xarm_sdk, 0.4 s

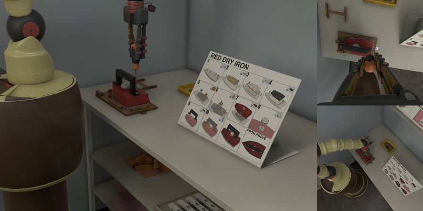R 435 -93 239, 0 0 -100, 5 -100 0, 31. Base. Camera -667 -1412 701, 63 68 -37, 74 -68 1
arm.set_servo_cartesian([434.7, -92.6, 239.2, -179.8, -0.2, 2.8])
arm.set_gripper_position(197)
base.move(0.0, 0.0, 0.0)

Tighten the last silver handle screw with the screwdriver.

arm.set_servo_cartesian([435.2, -91.8, 240.6, -180.2, -0.4, 2.5])
arm.set_gripper_position(139)
base.move(-0.1, 0.0, 0.0)
